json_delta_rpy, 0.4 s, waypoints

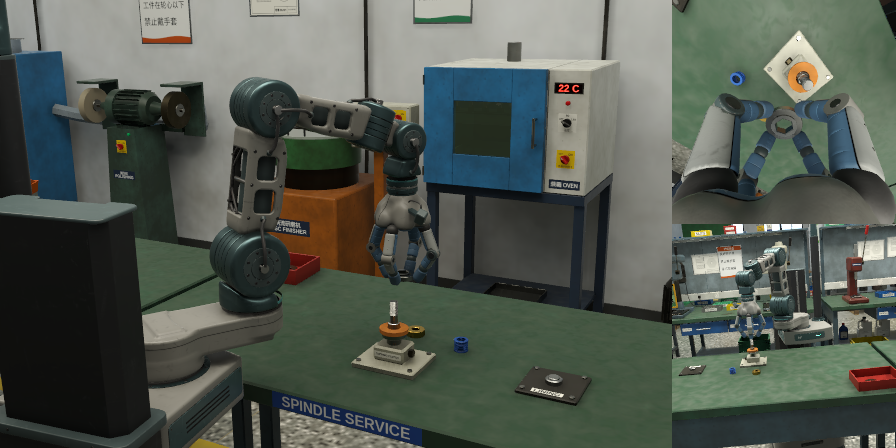R 438 -306 169, 1 0 -100, 12 99 0, 44, tips 0 -32 157, 32 0 157, 0 31 157, -31 0 157. Base. Camera -1013 -762 678, 89 37 -26, 37 -93 -2

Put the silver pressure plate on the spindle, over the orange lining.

{"arm": {"position": {"x": -56.9, "y": -0.4, "z": -18.9}, "rotation": {"roll": 0.2, "pitch": 0.4, "yaw": 0.0}, "grip": 0.18, "thumb": {"thumb_x": 0.0, "thumb_y": 9.4, "thumb_z": -3.3}, "index": {"index_x": -14.0, "index_y": 0.0, "index_z": -5.0}, "middle": {"middle_x": 0.0, "middle_y": -17.2, "middle_z": -6.5}, "ring": {"ring_x": 16.8, "ring_y": 0.0, "ring_z": -6.2}}}
